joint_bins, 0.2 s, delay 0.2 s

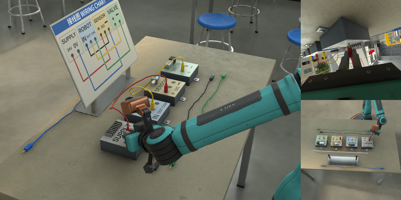R joints -23 -21 141 -83 48 111, 536 21 79, 77 -48 -41, 53 85 0, 12. Camera 40 865 835, 38 -75 -54, -89 -45 1

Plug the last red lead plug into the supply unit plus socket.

128 130 130 125 128 133 0
